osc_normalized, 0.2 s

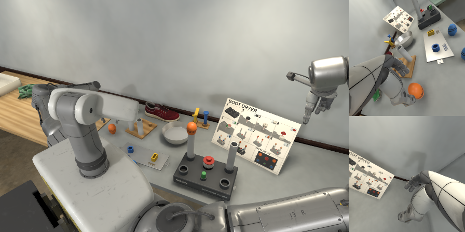R 721 -289 520, 0 0 -100, 100 -8 0, 69, tips 12 8 134, 26 93 135, 7 94 135, -11 43 71. L 461 704 112, 0 -1 -100, -73 69 -1, 65, tips 12 -10 134, 26 -92 135, 7 -91 135, -11 -43 71. Base. Camera -64 -377 993, 58 55 -60, 69 -73 -1

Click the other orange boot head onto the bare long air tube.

[0.000, 0.000, 0.000, 0.000, 0.000, 0.000, -0.34, 0.000, 0.000, 0.000, 0.000, 0.000, 0.000, 0.000, 0.000, 0.000, 0.000, 0.000, 0.000, -0.013, 0.031, -0.034, 0.000, 0.000, 0.000, -0.25, 0.000, 0.000, 0.000, 0.000, 0.000, 0.000, 0.000, 0.000, 0.000, 0.000, 0.000, 0.000, 0.000, 0.000, 0.000]
